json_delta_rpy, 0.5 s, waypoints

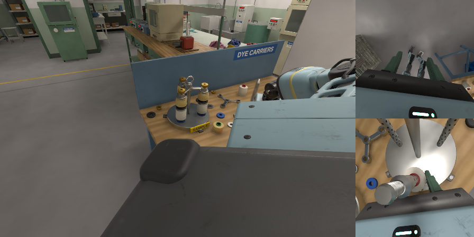R 0 -889 97, 5 -49 -87, -100 -9 -1, 51. L 397 253 317, 0 1 -100, 31 -95 -1, 64. Base. Head -66 38. Camera 122 -79 579, 32 -72 -61, -91 -41 0

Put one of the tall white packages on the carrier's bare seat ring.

{"right": {"position": {"x": 0.8, "y": -1.8, "z": 0.0}, "rotation": {"roll": -0.2, "pitch": 0.6, "yaw": 0.0}, "grip": 0.64}, "left": {"position": {"x": 1.2, "y": -0.2, "z": -0.3}}, "base": {"forward": -0.1, "left": -0.1, "turn_left": 0.0}}
